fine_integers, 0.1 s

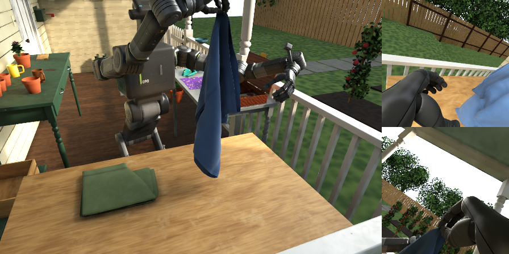R 530 48 689, -8 85 -53, -4 52 85, 0, tips 13 46 122, 21 55 125, 3 56 125, -12 50 122, -28 52 110. L 599 292 374, -30 -81 -50, -94 34 0, 71, tips 15 -4 124, 21 -90 126, 4 -89 125, -12 -90 121, -28 -92 108. Base. Camera 1219 -529 756, -72 49 -50, 56 83 0
53010,4759,68863,1178,-27035,-15065,0,1340,4564,12151,2117,5503,12529,274,5550,12519,-1217,4961,12173,-2756,5160,10963,59852,29152,37421,12507,-17828,7217,7053,1496,-410,12432,2074,-8977,12552,424,-8949,12520,-1199,-8991,12138,-2763,-9188,10829,0,0,0

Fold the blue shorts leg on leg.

52990,4734,68915,1180,-27025,-15074,0,1976,7598,10308,1950,3316,11456,437,4473,11987,-1217,4954,12174,-2748,5156,10963,59854,29148,37424,12506,-17830,7221,7082,1503,-410,12430,2081,-9029,12555,420,-9002,12517,-1203,-8971,12138,-2765,-9203,10841,0,0,0
